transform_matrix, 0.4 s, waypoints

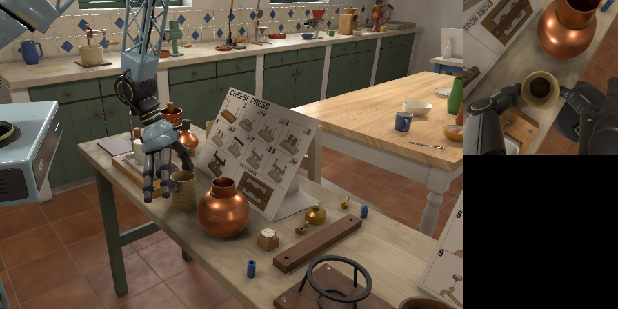R 459 196 90, 35 -27 -90, -60 -80 1, 64, tips 0 -45 176, 30 122 159, 0 42 178, -30 122 159. Camera 336 -713 580, 26 87 -42, 96 -28 0
matrix: 0.718 -0.604 0.346 0.459 -0.541 -0.797 -0.268 0.196 0.437 0.005 -0.899 0.090; gripper: 0.064; thumb: 0.000 -0.045 0.176; index: 0.030 0.122 0.159; middle: 0.000 0.042 0.178; ring: -0.030 0.122 0.159

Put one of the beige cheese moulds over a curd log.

matrix: 0.718 -0.604 0.346 0.459 -0.541 -0.797 -0.267 0.196 0.437 0.005 -0.899 0.170; gripper: 0.049; thumb: 0.000 -0.033 0.174; index: 0.030 0.110 0.169; middle: 0.000 0.023 0.174; ring: -0.030 0.110 0.169
